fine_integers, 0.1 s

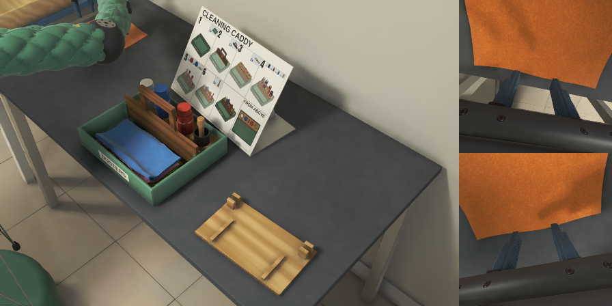R 901 123 860, 0 0 -100, 100 -4 0, 48. L 913 343 862, 0 0 -100, -100 5 0, 48. Base. Camera -30 -1273 1929, 51 46 -72, 67 -74 0
90115,12333,86039,22668,21732,-54,4840,91274,34330,86204,-21653,22731,-65,4845,0,0,0

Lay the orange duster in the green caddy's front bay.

90088,12150,85955,22678,21736,-35,4840,91301,34075,86199,-21644,22724,-48,4845,2,-1,2
